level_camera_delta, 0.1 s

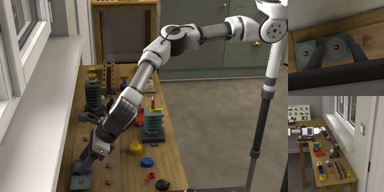R -190 710 870, -58 81 -4, -8 -1 100, 57. Base. Camera 737, 0 48 88, 100 0 0

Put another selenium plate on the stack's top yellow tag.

R500495500500500500492
